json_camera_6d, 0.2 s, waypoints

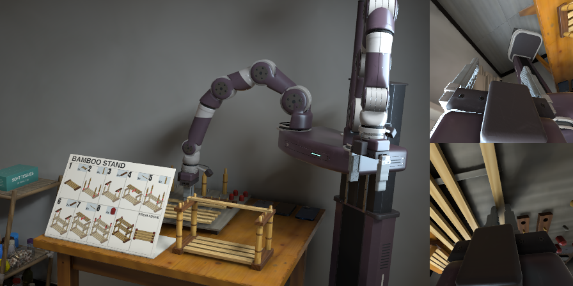R -108 234 2140, -7 98 19, 30 -16 94, 17. L 415 105 1443, -5 98 18, -45 -19 87, 94. Base. Camera 695, 5 -98 -19
{"right": {"position": [-0.108, 0.234, 2.140], "rotation": [-0.951, -0.121, 0.283, 0.300, -0.163, 0.940], "gripper": 0.017}, "left": {"position": [0.415, 0.105, 1.443], "rotation": [-0.891, 0.042, -0.453, -0.452, -0.185, 0.872], "gripper": 0.094}, "base": [0.000, 0.000, 0.000]}

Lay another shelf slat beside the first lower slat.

{"right": {"position": [-0.107, 0.215, 2.135], "rotation": [-0.951, -0.121, 0.283, 0.300, -0.163, 0.940], "gripper": 0.000}, "left": {"position": [0.414, 0.105, 1.443], "rotation": [-0.890, 0.042, -0.453, -0.453, -0.185, 0.872], "gripper": 0.094}, "base": [0.000, 0.000, 0.000]}
